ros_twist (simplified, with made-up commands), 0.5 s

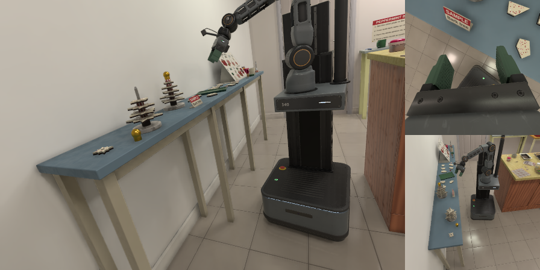R 271 -366 1070, 43 -43 -79, -70 -71 0, 72. Base. Camera 1221 226 1042, -74 -60 -32, -57 80 -20

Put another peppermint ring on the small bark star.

twist: {linear: {x: 0.000, y: 0.000, z: 0.000}, angular: {x: 0.00, y: 0.00, z: 0.00}}
gripper: {position: 0.072}
cmd_vel: {linear: {x: -0.186, y: 0.000}, angular: {z: 0.003}}
